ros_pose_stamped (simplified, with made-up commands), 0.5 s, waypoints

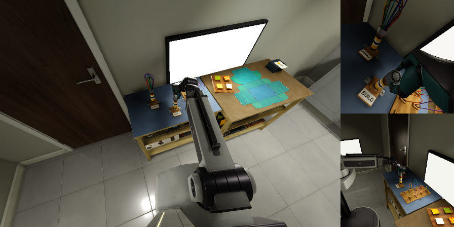R 642 78 180, -1 1 -100, 91 41 0, 14, tips 14 20 121, 16 67 123, 7 32 70, -8 28 64, -17 31 56. Base. Camera 24 166 892, 55 -4 -84, -8 -100 0
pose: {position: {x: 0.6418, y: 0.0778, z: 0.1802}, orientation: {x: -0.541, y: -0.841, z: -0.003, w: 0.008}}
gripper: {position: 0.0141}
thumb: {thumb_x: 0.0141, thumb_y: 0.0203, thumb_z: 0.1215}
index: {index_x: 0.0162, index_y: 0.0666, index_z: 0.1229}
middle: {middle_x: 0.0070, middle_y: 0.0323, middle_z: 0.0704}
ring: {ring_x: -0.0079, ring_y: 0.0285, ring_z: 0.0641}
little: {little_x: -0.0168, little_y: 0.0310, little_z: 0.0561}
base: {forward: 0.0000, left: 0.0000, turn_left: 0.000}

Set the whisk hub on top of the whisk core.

pose: {position: {x: 0.6426, y: 0.0771, z: 0.1862}, orientation: {x: -0.625, y: -0.781, z: -0.003, w: 0.002}}
gripper: {position: 0.0003}
thumb: {thumb_x: 0.0168, thumb_y: 0.0411, thumb_z: 0.1155}
index: {index_x: 0.0191, index_y: 0.0444, index_z: 0.1168}
middle: {middle_x: 0.0069, middle_y: 0.0322, middle_z: 0.0708}
ring: {ring_x: -0.0082, ring_y: 0.0286, ring_z: 0.0626}
little: {little_x: -0.0158, little_y: 0.0306, little_z: 0.0578}
base: {forward: 0.0000, left: -0.0002, turn_left: 0.000}
